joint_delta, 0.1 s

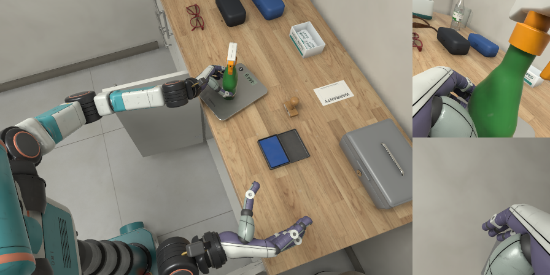R joints 43 28 -31 138 -6 -83 140, 540 -104 1259, 79 61 8, 61 -78 -14, 93, tips 15 -10 122, 21 103 119, 4 105 123, -13 105 119, -28 101 98. L joints 21 45 -17 104 2 -61 120, 631 375 983, 80 -28 -54, -33 -94 0, 79, tips 15 -2 123, 20 -97 121, 3 -95 123, -13 -90 119, -28 -90 104. Torso joints 435. Camera 384 -170 1807, 11 41 -91, 95 -32 -3

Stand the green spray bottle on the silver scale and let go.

R500500500499500500500500 L500500499499500500500506t499504499i500496499m500495500r500495500l500496498
